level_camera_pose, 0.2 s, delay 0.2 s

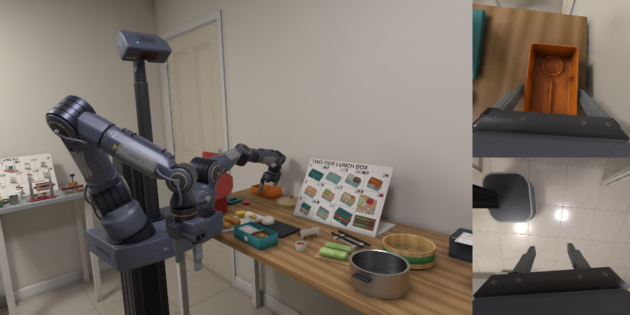R -146 399 805, 0 100 -1, 75 0 -66, 64. L 160 515 1934, -28 89 35, 78 0 63, 110. Base. Camera 559, -1 16 99, 100 5 0
R464600451500600499575500434064 L540629734472589535578500563110 B500500500

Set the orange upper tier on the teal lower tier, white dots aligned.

L540629734471589535578500563093
